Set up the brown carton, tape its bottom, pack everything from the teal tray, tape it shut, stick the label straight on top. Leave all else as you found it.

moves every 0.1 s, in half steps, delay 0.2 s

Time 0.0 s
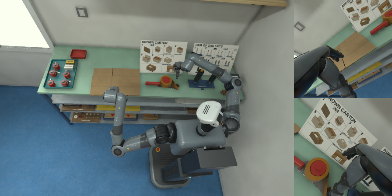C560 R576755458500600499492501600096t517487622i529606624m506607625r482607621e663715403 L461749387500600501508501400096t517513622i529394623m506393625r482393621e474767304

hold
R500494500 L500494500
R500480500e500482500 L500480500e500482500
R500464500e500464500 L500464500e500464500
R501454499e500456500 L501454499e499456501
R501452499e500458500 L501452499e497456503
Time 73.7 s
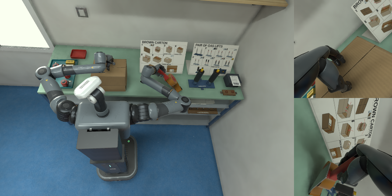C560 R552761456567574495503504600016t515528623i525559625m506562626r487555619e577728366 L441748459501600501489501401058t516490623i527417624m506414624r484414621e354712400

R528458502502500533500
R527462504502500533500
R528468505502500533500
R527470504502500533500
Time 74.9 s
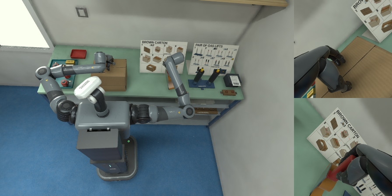C560 R560738456511599498482504598016t517528623i525560625m506561625r487554619e579731358 L441748459501600501489501401058t516490623i527417624m506414624r484414621e353712400

hold
hold
R482480504499494501500
R460460506500486503500
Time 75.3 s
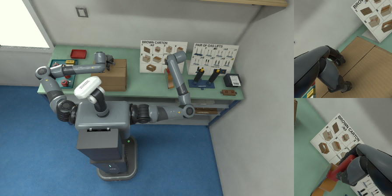C560 R559737456509600499479503598016t517528623i525560625m506561625r487554619e579731358 L441748459501600501489501401058t516490623i527417624m506414624r484414621e353712400

R442442505501480504500
R431432505502476507500
R427426507502476510500
R425424508502474510500
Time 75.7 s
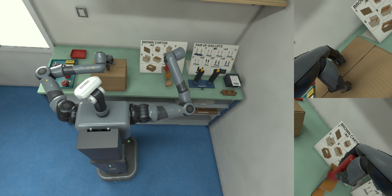C560 R548726457506600500465502594016t518528623i525560625m506561625r487554619e578725363 L441748459500600501489501401058t516490623i527417624m506414624r484414621e354712400

R425424508502474507500
R428424508502474507500
R425424508502474510500
R425426508502474510500
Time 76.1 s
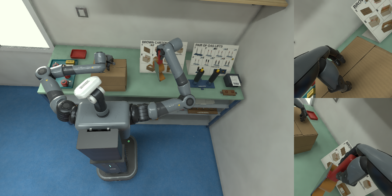C560 R533711458501600501449499586016t518528623i525560625m506561625r487554619e575714373 L441748459500600501489501401058t516490623i527417624m506414624r484414621e354712400

R425426508503474508500
R425424508503474508500 L497522500
R425426508502474510500t505533486i498477489r500499500
R424428509502474510500
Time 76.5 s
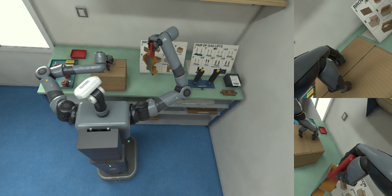C560 R515692459493600501432494573016t518528623i525560625m506561625r487554619e567710389 L441748459500600501489501401058t516490623i527417624m506414624r484414621e354712400

R419434508503472511500
R417436508503470511500
R414440508504470510500
R412444510504470510500
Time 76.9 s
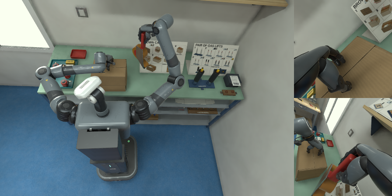C560 R497677460485599500418488556016t518528623i525560625m506561625r487553619e554703403 L441748459500600501489501401058t516490623i527417624m506414624r484414621e354712400

R412446510502470510500
R412444510502470510500
R411444508503470511500
R412444510503470511500
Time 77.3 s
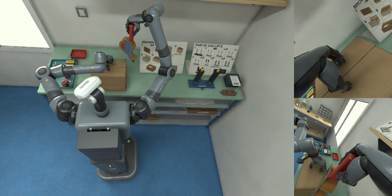C560 R480666461480598497409482538016t518528623i525560625m506561625r487553619e537694412 L441748459500600501489501401058t516490623i527417624m506414624r484414621e353712400

R414444511503470511500t505532487i498476489r500499500
R414446508503470511500
R419462505503476508500
R425474505503484506500
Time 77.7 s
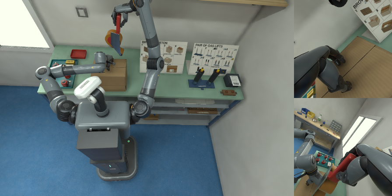C560 R460654462473596493405474515016t518528623i525560625m506561625r487552619e515680413 L441748459501600501489501401058t516490623i527417624m506414624r484414621e354712400

R427490504501490504500
R415508498501494501500
R405524497500498500500 L499522501
R401530493500500500500
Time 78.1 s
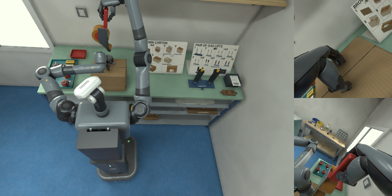C560 R442650462471595491404471503016t518528623i525560625m506561625r487552619e499671408 L440748459501600501489501401058t516490623i527417624m506414624r484414621e354712400

R402532494501500499500
R404534493
R408540491499500499500e465514499
R419554494500500497500t504532488r500499500e479528510
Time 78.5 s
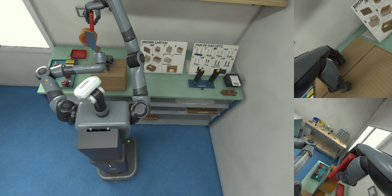C560 R420657459473596491404473502016t518528623i525560625m506561625r487552619e489675409 L441748459501600501489501401058t516490623i527418624m506414624r484414621e354712400

R431566494500502497500
R441578495500502497500
R448586494501500496500
R450590494500500494500
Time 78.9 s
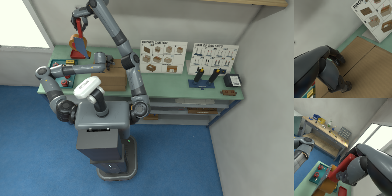C560 R403670456476597491403476503016t518528623i525560625m506561625r487551619e486685413 L440748459501600501489501401058t516490623i527417624m506414624r484414621e354712400

R455592495500500492500
R465594499501500490500
R475590500500500489500e496536510
R483574503500500489500e496524504
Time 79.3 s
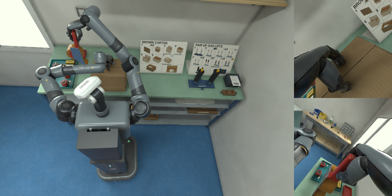C560 R392690454483598492402483502016t518528623i525560625m506561625r487551619e485697416 L440748459501600501489501401058t516490623i527417624m506414624r484414621e354712400

R489548503501500493500e494516503
R494522503
R500504503
R503498503
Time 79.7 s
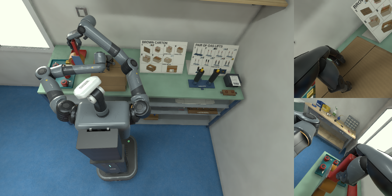C560 R389705454490599492401490502016t518528623i525560625m506561625r487551619e484701417 L440748459501600501489501401058t516490623i527417624m506414624r484414621e354712400

hold
R504498504499500499500
R513500504499500496500
R521500504498498493500t503532488i498475489m500489495r500499500
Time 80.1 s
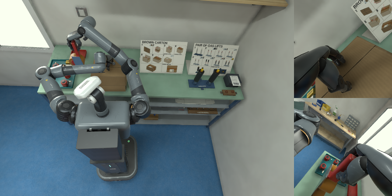C560 R389705454490599492401490502016t518528623i525560625m506561625r487551619e484701417 L440748459501600501489501401058t516490623i527417624m506414624r484414621e354712400

R531500505496498490500
R535500507496498487500
R537502505496496487500
R534502505497496489500t506534487i498477489r500499500
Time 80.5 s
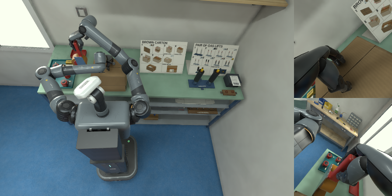C560 R395705454496599490400497501016t516528624i525559625m506561625r487550619e485700417 L440748459501600501489501401058t516490623i527417624m506414624r484414621e354712400

R528502505498498490500
R520500505497500492500
hold
R506500503r500501500
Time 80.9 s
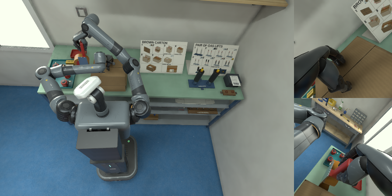C560 R401706454503599487400503499016t515527624i525558625m506562624r487549619e487700418 L440748459501600501489501401058t516490623i527417624m506414624r484414621e354712400

hold
hold
R510494504498502490500
R513484504497504486500
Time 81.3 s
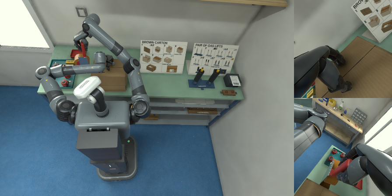C560 R401706454502599487400502499016t515527624i525558625m506562624r487550619e488700418 L440748459501600501489501401058t516490623i527417624m506414624r484414621e354712400

R510468504
R507458504t508532487i498475488m500487495r500499500
R507458501500500494500
R508466500500502500500
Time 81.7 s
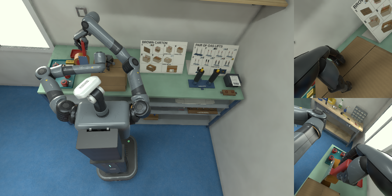C560 R403701455505599486400505501017t515528624i525560625m506563625r487550619e485694416 L440748459501600500489501401058t516490623i527417624m506414624r484414621e354712400

R511476503500504511500
R513482504500504517500
R510476504500502514500t505533487m500489496r500501500
R509468503499500507500
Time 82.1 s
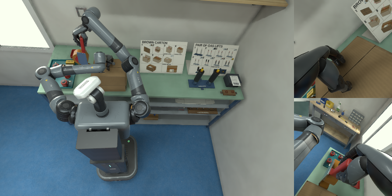C560 R404694455497599486400497503016t518528624i525560625m506561625r487549619e489695417 L440748459501600500489501401058t516490623i527417624m506414624r484414621e354712400

R513472501e508480494
R520484503500502500500r500499500
R523498505
R520510505500500503500
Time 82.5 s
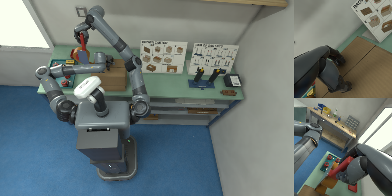C560 R406688454492599486400492503016t518528624i525560625m506561625r487550619e492693417 L440748459501600501489501401058t516490623i527417624m506414624r484414621e354712400

R513516504m500489495r500501500
R509516506
R504510504499500501500
Rr500499500
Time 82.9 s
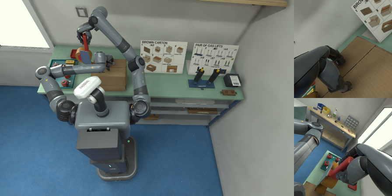C560 R410691455491599487400492504016t518528624i525560625m506561625r487549619e496697419 L440748459501600501489501401058t516491623i527417624m506414624r484414621e354712400

hold
hold
R503506506501500501500t504532487r500501500 L497510500
R509508506503500503500 L499498496499502501500
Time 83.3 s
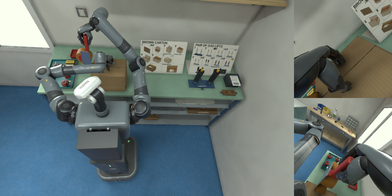C560 R410691454491599486400491504016t518528624i525560625m506561625r487549619e496697419 L440748459501600501489501401058t516490623i527417624m506414624r484414621e354712400

R518510507503500503500 L494488480497510503500
R526510505501498504500r500499500 L491478458496518501500t500501500
R534510502501498504500 L488480438493526502500
R540510505500500506500 L485488424492534503500
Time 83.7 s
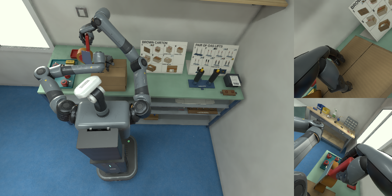C560 R414691455488599488401488503016t517528624i525560625m506561625r487550619e500699420 L439746454499600498482498402061t516492623i527414625m506413624r484414621e351711397

R544510507500500506500r500501500 L482490424492536503500e458480454
R550510506499500504500 L477490432492534503500
R562508505499500507500 L461492451493536502500
R574510505497500509500 L446494470494536500500
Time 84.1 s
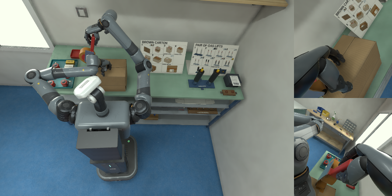C560 R423692456483598489401484503016t517527624i525559625m506561625r487550619e509705421 L435743437496600494457493410062t516492623i527414625m506414624r484414621e342707387

R581510506497498509500t506533487r500499500e565528494 L438496481497536500500
R584510506499498507500e562526491 L433496485499536499500
R584508506499500507500 L432496490499536499500
R582508505497500509500 L436496494500536497500
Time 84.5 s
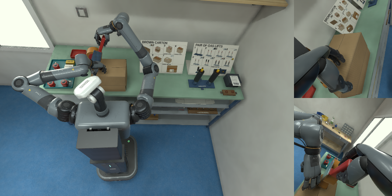C560 R439693457475596488403475503016t517527624i525559625m506561625r487550619e523712420 L422742432495600494434492425062t516492623i527414625m506414624r484414621e332704370

R576510505497498509500r500501500 L452502509503532491500
R571510505499498507500 L469508526505528486500
R567510506500500506500 L482512541508524480500
R564510506499500507500r500499500 L489514548512522476500
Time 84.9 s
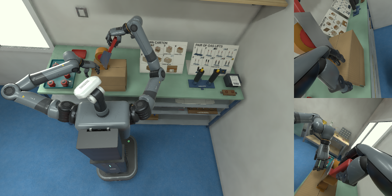C560 R456694458467594487405468502016t517527624i525559625m506561625r487550619e534719417 L412742433500600498417499444062t516492623i527414625m506414624r484414621e329702359

R562510505499498507500 L494516550512522476500
R562510502499500504500 L494516550512522476500e500530520
R562508505499500504500r500501500 L495516548511522474500e503532525
R564508503497498506500 L495518548511522474500
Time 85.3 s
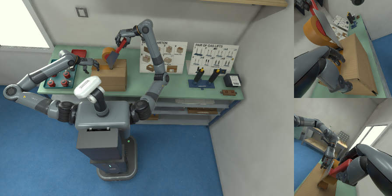C560 R470696459461591487408461503016t517527624i525559625m506561625r487549619e541724413 L410745444519598506411520460062t516492623i527414625m506414624r484414621e328708362

R564512503499500507500 L498518540511518480500
R565514505500500508500r500499500 L502516530508512486500
R569516503500498508500e528516477 L504514516506506491500
R571518505499500510500e527514478 L510514504
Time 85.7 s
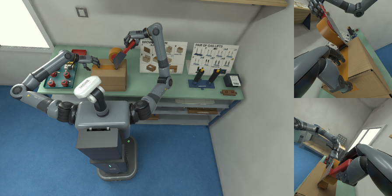C560 R486698459453587487412453502016t517527624i525559625m506561625r487550619e547728408 L410749454536593510411537475062t516492623i527414625m506414624r484414621e330717368

R569518503499500510500i498475488r500501500e524514478 L511514500500500500500
R568520505499498510500 L511514500
R562522505497500514500 L508512500
R555524504497500517500r500499500 L507512501
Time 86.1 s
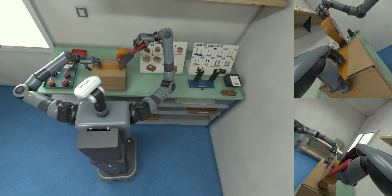C560 R499701460445582486417444502016t517527624i525559625m506561625r487550619e553732403 L412752454536593510411538475063t516494623i527414625m506414624r484414621e330719369

R547526504497500523500 Lt501498501m500500501
R537530505498502531500 L506512500
R531534505498502534500r500501500
R531532505496502535500 Lm500500502
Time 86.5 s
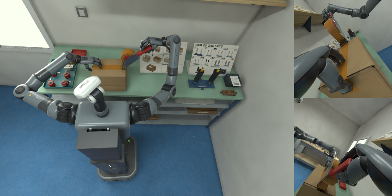C560 R509706460429569486430429504016t517527624i525559625m506561625r487549619e554741399 L413752454537592511411539475064t516495624i527414625m506414623r484414621e330719369

R533530504496502535500 Lt502496500
R533530504496502535500r500499500
R533532504496502535500
R531530502496502535500t505531488 Lt501497500
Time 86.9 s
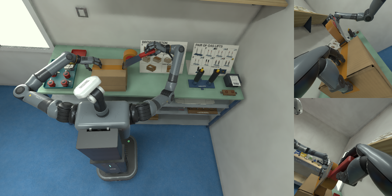C560 R515712461413548486451413507016t517528623i525560625m506562625r487550619e553752394 L413752454537592511411539475063t517493624i527414625m506413624r484414621e330719369

R525526503499500533500i498474487r500501500e487532485
R520520503499500527500 Lm500502502
R511510503499500516500 Lt501497500
R504502501499500507500t504530489i498473487m500488494r500499500 Lt501497500
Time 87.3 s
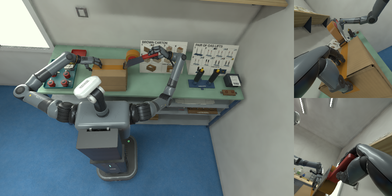C560 R520718461405527486472404509015t518529623i525560625m506562626r487550619e550760391 L413752454538592511411539476063t517493624i527414625m506412625r484414621e330719369

Lm500503501
hold
R500500503499500504500r500501500 Lm500504500
hold
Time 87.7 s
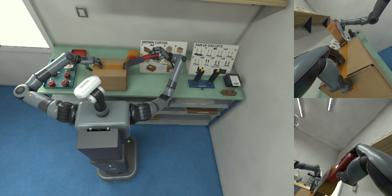C560 R521718461404525486474404509016t518529623i525560626m506562626r487549619e550760390 L413752454538592512411539476063t517492624i527414625m506412625r484414621e330719369

R509500503501498504500 Lm500505500
R521502504506494500500
R531506505506492500500r500499500
R534510505504496501500
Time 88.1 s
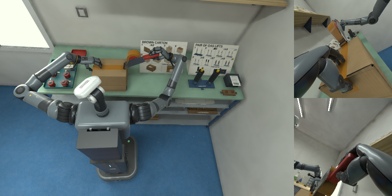C560 R523718461404525485473404507016t518529623i525560626m506562626r487550619e550758392 L413752454538592512411539476063t517492624i527414625m506412625r484414621e330719369

R528518502503498503500 Lm500506500
R516530501
R500532503499500504500t504529489i498473486r500501500 Lm500506500
R487522502
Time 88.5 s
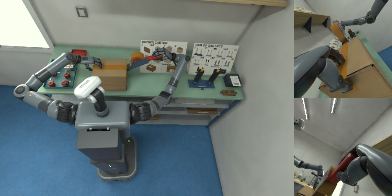C560 R529723462405526483473404505016t517529623i525560626m506562626r487549619e550756394 L413752454538592512411539476063t517493624i527414625m506412625r484414621e330719369

R486508500500500506500 Lm500507500
Rr500499500
hold
hold
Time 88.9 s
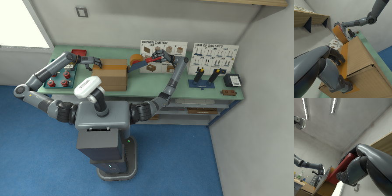C560 R527726462405525483474404505016t517528623i525560625m506561625r487550619e549758393 L413752454537592511411539476063t517493624i527414625m506413624r484414621e330719369

Rt504531489r500501500 Lm500507500
hold
Lm500508500
R496498501r500499500
Lt500497500
hold
Rr500501500
Lm500509500
hold
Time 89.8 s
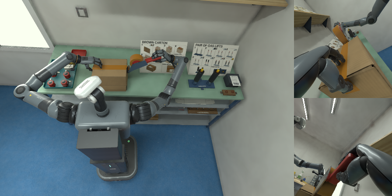C560 R527726462405525483474404505016t517528623i525560625m506561625r487550619e549758393 L413752454537592511411539476063t517493624i527414625m506413624r484414621e330719369

R499504501499500507500t504530489r500499500
R500512500499500513500
R499518501499500516500 Lm500509500
R494520500499502513500t504531489r500501500
R484512499499502504500 Lm500509500
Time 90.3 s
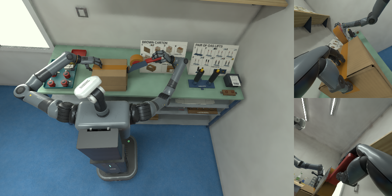C560 R527728462403520484478403506016t517527623i525559625m506560625r487549619e548760392 L413752455537592511411539476063t517494623i527414625m506413624r484414621e330719369

R472498500501500496500
R459474499501498487500r500499500 Lt501495500
R450456499501500479500
R446448498501500476500e517478505
